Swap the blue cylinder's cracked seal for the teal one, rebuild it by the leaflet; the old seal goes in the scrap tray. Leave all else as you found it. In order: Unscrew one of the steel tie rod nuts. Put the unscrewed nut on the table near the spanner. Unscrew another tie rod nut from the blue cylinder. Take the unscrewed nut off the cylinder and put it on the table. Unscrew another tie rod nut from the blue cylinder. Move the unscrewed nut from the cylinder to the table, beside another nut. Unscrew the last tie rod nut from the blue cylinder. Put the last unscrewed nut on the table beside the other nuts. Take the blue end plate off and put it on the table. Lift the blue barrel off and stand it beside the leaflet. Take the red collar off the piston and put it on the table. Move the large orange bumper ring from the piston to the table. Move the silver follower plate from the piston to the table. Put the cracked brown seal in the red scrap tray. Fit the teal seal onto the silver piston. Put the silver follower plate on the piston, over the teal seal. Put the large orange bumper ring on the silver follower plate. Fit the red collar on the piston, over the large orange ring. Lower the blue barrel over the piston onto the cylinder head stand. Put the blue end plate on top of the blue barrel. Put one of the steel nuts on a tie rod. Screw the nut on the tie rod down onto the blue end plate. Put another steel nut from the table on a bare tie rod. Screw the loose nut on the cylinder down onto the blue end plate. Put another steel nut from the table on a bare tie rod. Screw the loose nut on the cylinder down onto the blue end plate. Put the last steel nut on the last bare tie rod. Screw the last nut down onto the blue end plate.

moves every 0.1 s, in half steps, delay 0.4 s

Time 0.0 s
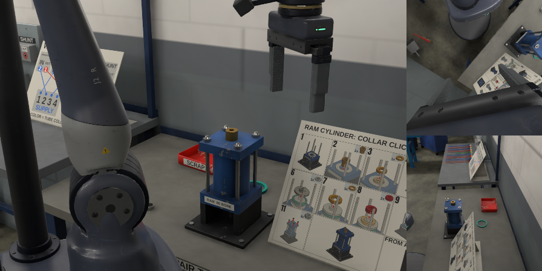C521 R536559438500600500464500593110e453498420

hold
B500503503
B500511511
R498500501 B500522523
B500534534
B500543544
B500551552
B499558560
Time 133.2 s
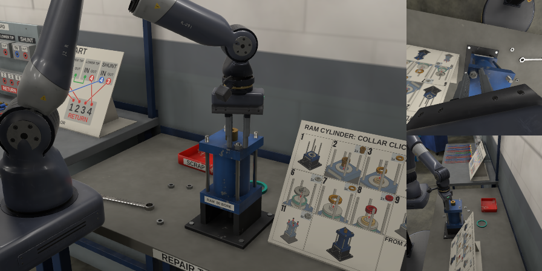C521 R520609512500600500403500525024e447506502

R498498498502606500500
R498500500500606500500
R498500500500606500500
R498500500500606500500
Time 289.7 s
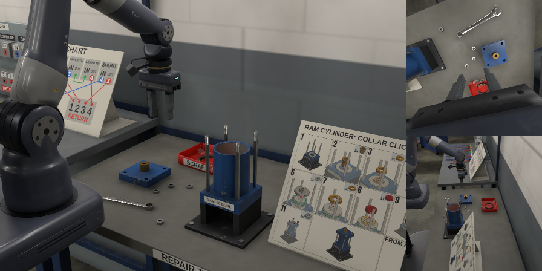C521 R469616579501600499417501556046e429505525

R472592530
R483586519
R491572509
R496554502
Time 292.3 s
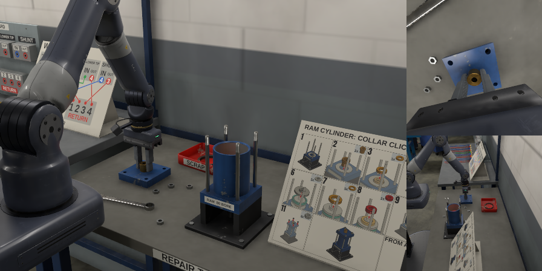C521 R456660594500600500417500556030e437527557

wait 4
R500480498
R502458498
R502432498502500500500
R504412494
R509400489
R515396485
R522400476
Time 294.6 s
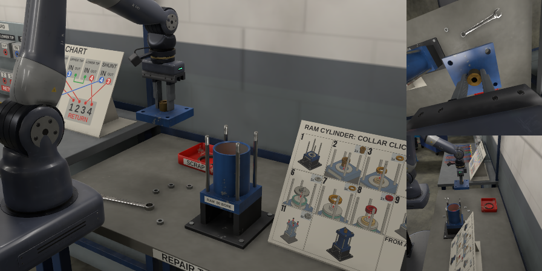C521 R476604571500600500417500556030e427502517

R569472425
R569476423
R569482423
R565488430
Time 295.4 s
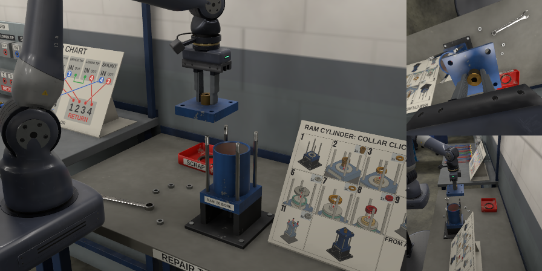C521 R505591539500600500417500556030e433501506

R509524487
R502526496
R500522500
R498510500
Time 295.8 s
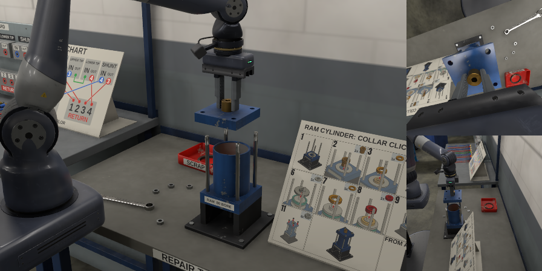C521 R516592527500600500417500556030e439503505

hold
hold
hold
hold
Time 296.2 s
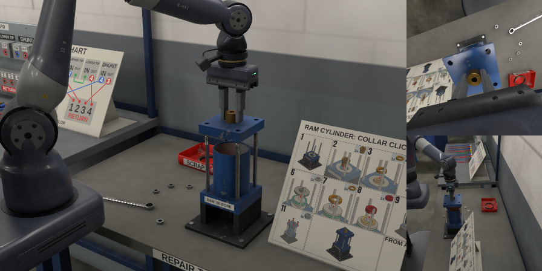C521 R517598525500600500417500556030e442504505

hold
R500494500
R500496500
R498500500
R498504500
R498506500
R498506500
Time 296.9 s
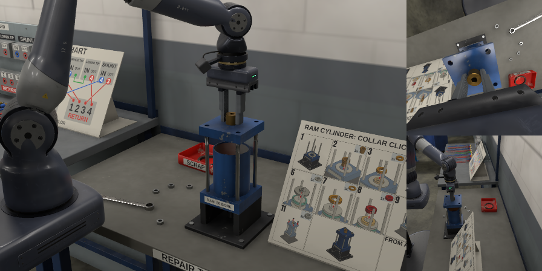C521 R517599525500600500417500556030e443505505

R498504498
R500504498
R500504498
R498504500
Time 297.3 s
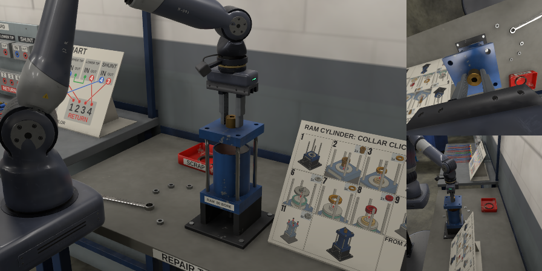C521 R517601526500600500417500556030e443505505

R498504500
R498504500
R498504498
R498504498
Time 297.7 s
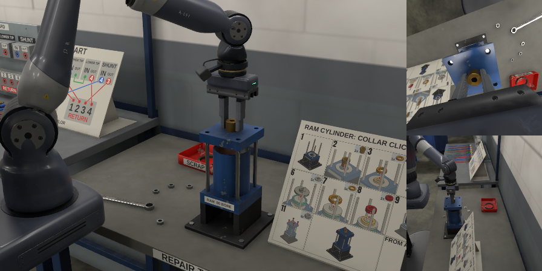C521 R517603526500600500417500556030e444505506

R498506498
R498506500
R500504500
R500504500
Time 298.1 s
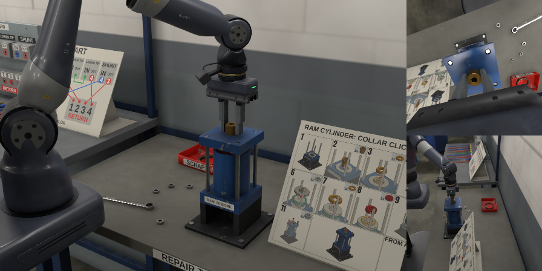C521 R517605526500600500417500556030e445506506

R498504498
R498502498
hold
hold
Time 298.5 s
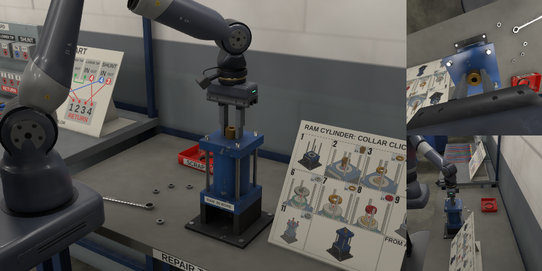C521 R517608526500600500417500556030e446506506

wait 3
R500494500
hold
hold
R498494498
R498500498500500500513
hold
hold
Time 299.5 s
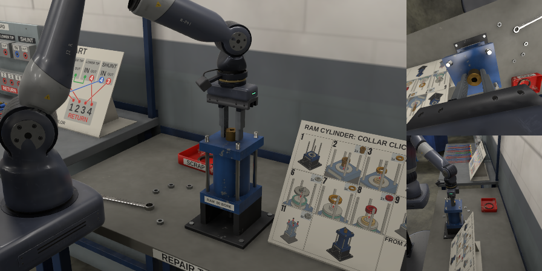C521 R517609526500600500417500556030e447507506

hold
R498498500
R498486500
R500466500
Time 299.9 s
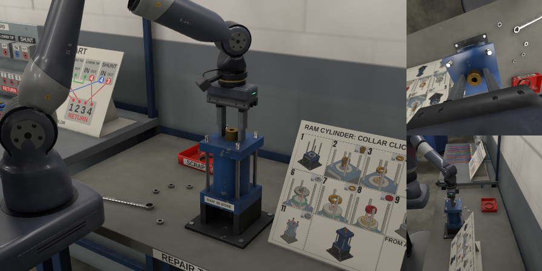C521 R517609525500600500417500556043e447506506

R496458500
R492458499500502500485
R476468500500504500500
R456480501500506500500
R432490503500508500500
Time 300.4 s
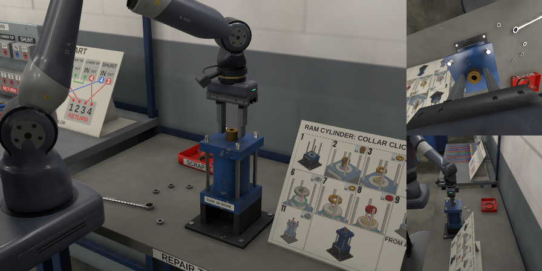C521 R517605526500600500417500556043e445506506

R416496502500510500500
R404504502500512500500
R398514503500512500500
R398530503500512502500
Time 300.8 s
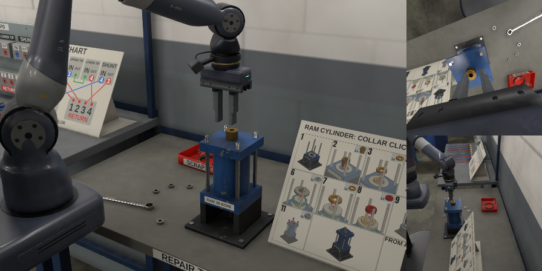C521 R512599526500600500419500559028e438503505

R404546500500512502500
R422566501500512502500
R440582502500512500500
R462594501500512500500
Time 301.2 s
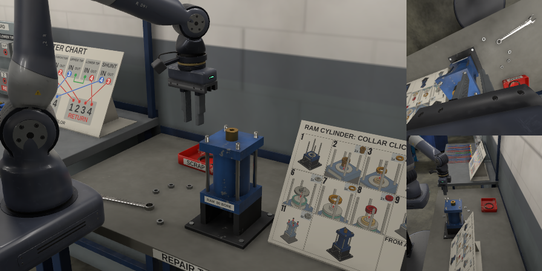C521 R492600527501600500424501565028e423499501

R480602499502510500500
R494604498
R498604498
R500602500500500500500
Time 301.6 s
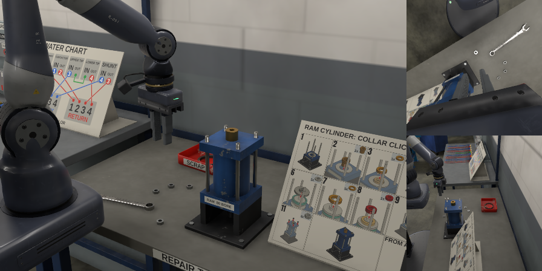C521 R475614527501600499431501572028e418498500

R500600500
R500586500
R500572498
R500554498
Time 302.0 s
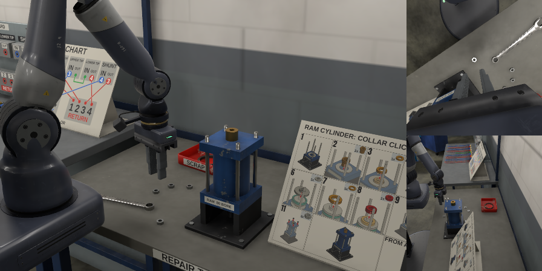C521 R472637527500600500434500575028e437503510

R500538500
R500520500
R500506500
hold
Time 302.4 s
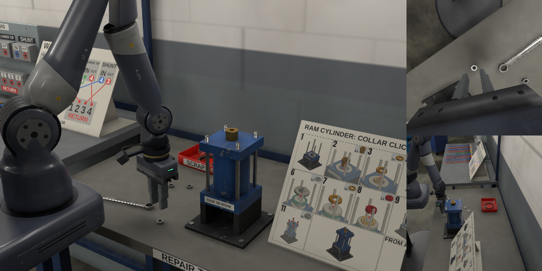C521 R472657527500600500434500575028e456515520

hold
hold
R500512498
R500524498
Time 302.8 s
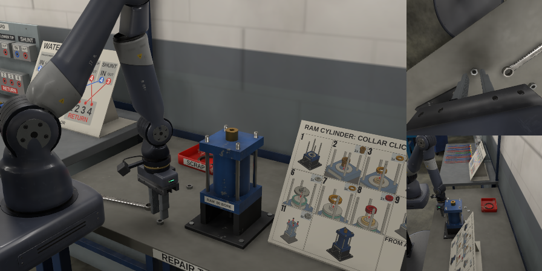C521 R472662528500600500434500575028e462519523

R500526498
R500518500
R500508500
hold
hold
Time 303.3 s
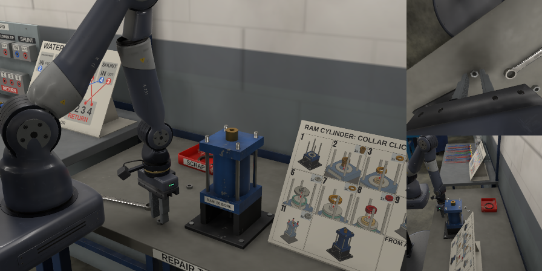C521 R472666527500600500434500575028e464522524

R500500498500500500484
hold
R500500500
hold
hold
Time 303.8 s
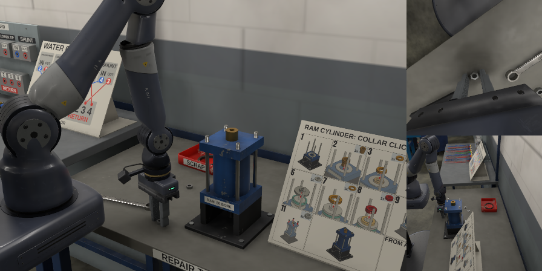C521 R472667527500600500434500575028e466524525

hold
hold
hold
hold
hold
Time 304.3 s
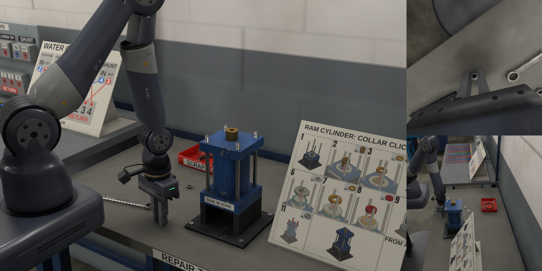C521 R472667527500600500434500575017e466524525

R498478500
R498454500
R500434498
R500420498500498500500
R500408498500484502500
R500402500500464502500
R504402500500432500500
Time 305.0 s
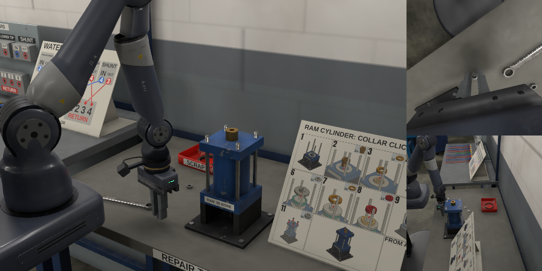C521 R472661528500600500434500575017e462520523

R508406499500406500500
R514406497500394500500
R518410497498394500500
R528412496498394500500
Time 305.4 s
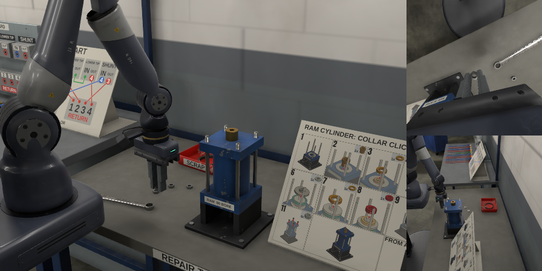C521 R472640527500600500421500561017e443506513

R540414495500392500500
R552424495500392500500
R564432492500392500500
R573450489498396500500
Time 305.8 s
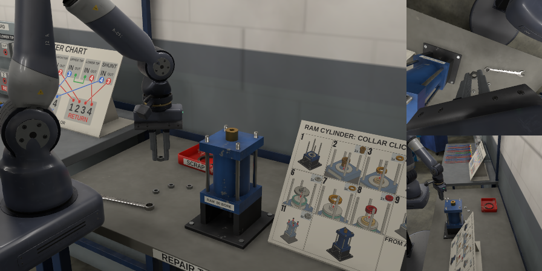C521 R475620527500600500401500487017e425499503

R579468489500400500500
R570488491500412500500
R556500492500424498500
R536506496500442498500
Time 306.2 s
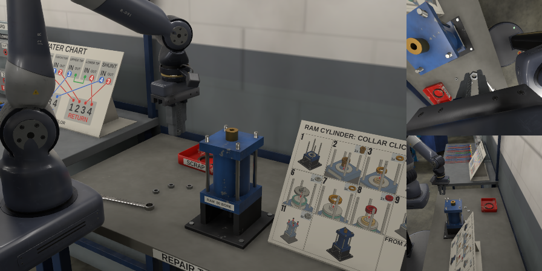C521 R487604525500600500440500420017e420498500

R518506497500458498500
R508514497500476498500
R500520500500492500500
R500516500500498500500
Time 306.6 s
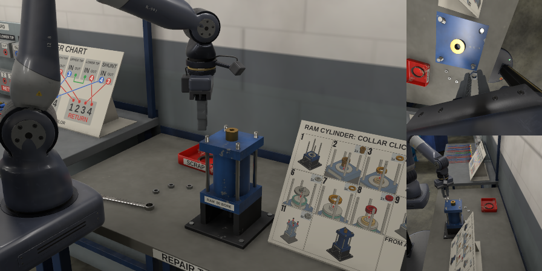C521 R501601523500600500498500400017e430500502

hold
hold
hold
hold
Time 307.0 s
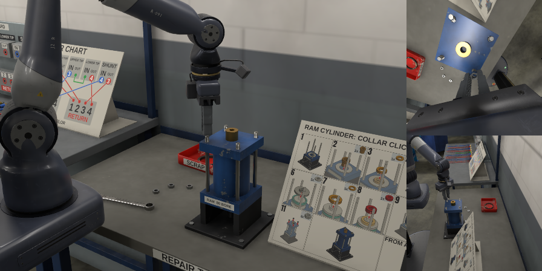C521 R502605523500600500514500401017e433501503

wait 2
R500502502500508500500
R500506502500522500500
R500508500500534500500
R498508498500538500500
R498508498500528500500
R500510500500512500500
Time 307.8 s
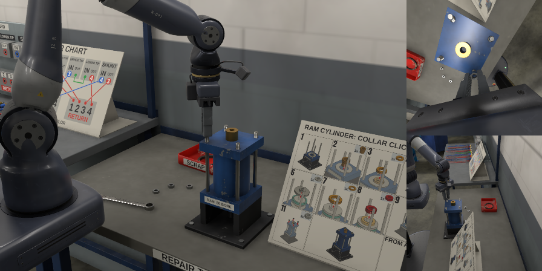C521 R503605523500600500512500401017e433501503

R500508500
hold
R498504498500500500500
hold
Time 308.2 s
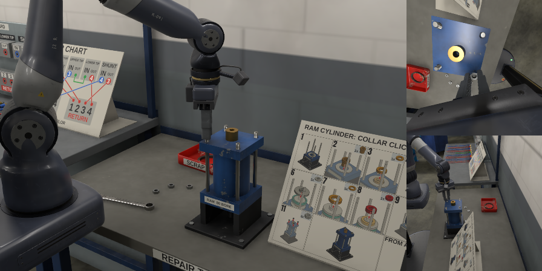C521 R503607523500600500487500401017e435502504

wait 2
R498504498500544500500
R498504498500588500500
R498504498500604500500
R498504500500604502500
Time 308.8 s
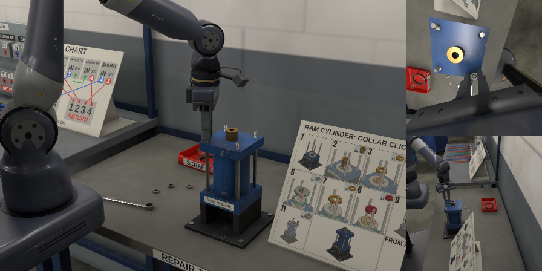C521 R503608523500600500486500401017e435502504

R498504500500606502500
R498504500500606500500
R498504500500606500500
R498504500502606500500
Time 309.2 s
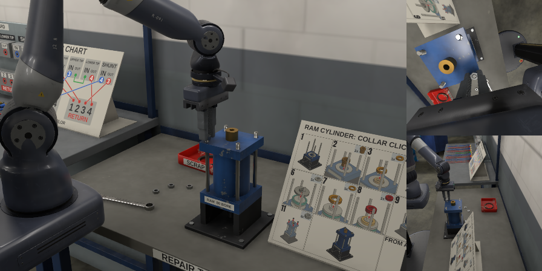C521 R503608523501600500431500427017e435502503

R498504500502606500500
R500504500500606502500
R500504500500606502500
R500504500500604500500
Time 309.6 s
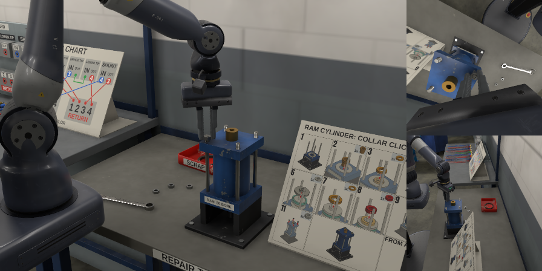C521 R503608523500600500400500497017e435502504

R500504500500606500500
R500504500500608500500
R500504500502606500500
R500504498502604500500
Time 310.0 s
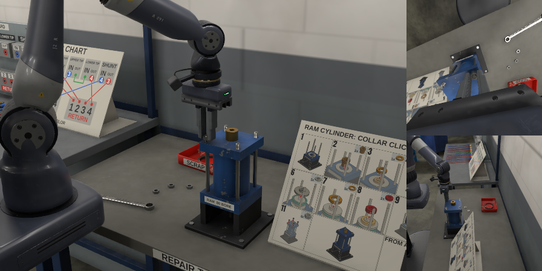C521 R503608523500600500428500569017e435502504

R500504498500606500500
R500504498500606500500
R500504498500606500500
R500504498500608500500
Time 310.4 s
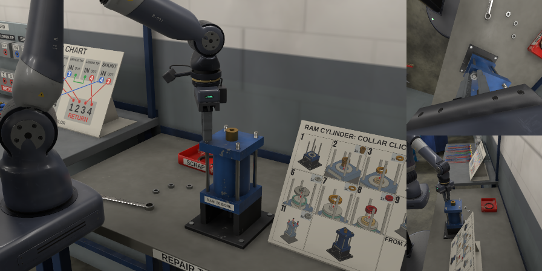C521 R502608523500600500509500600017e435502503

R500504498500604500500
R500504498500606500500
R500504498500606500500
R500504498500606500500
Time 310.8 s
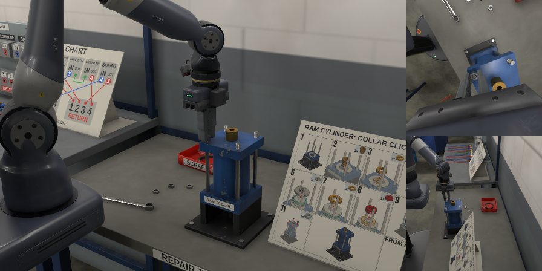C521 R503608523500600500570500571017e435502504

R500504498500606500500
R498504498500606502500
R498504498500608500500
R498504498500598500510
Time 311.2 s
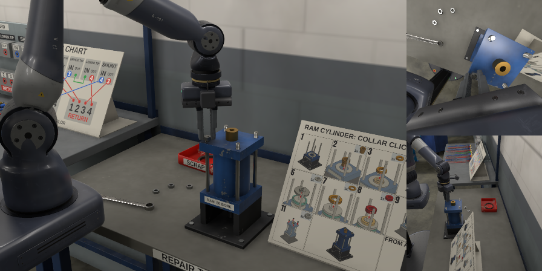C521 R503608523500600500600500500017e435502504

R498504498500560500508
R500502498500522500500
hold
R500500500500492500500
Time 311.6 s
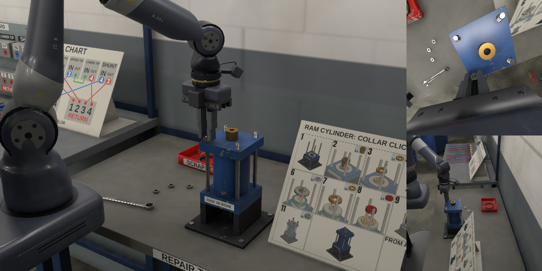C521 R503608523501600500570500429017e435502504

R498500500500454500500
R498500500500416500500
R500498500500398500500
R500498500500394500500
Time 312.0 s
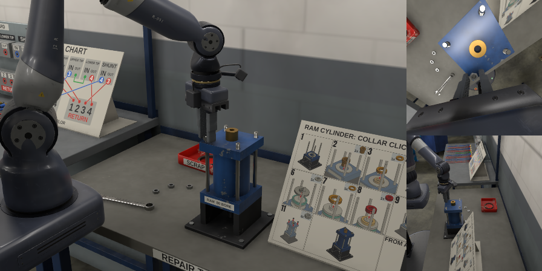C521 R503608523500600500557500418025e435502504

R500500500500392500500
R500500498500394500500
R500500498500392500500
R500498500500392500500
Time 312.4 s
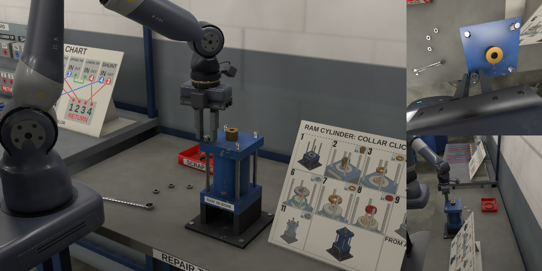C521 R502608523500600500594500466025e435502504

R500498500500392500500
R500500500500394500500
R498500500500392500500
R498500500500394500500
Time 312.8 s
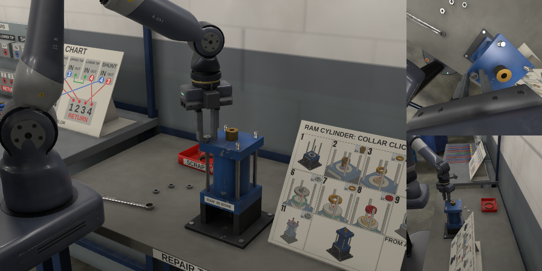C521 R503608523500600500589500545025e435502504

R500500498500394500500
R500500498500392500500
R500498500500392500500
R500498500500394500500
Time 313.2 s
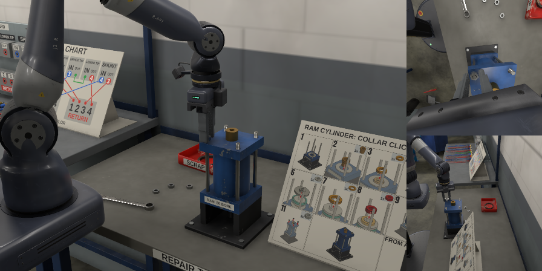C521 R502608523500600500530500595025e435502504

R500500500500392498500
R500500498500394498500
R498498498500394500500
R500498500498394500500
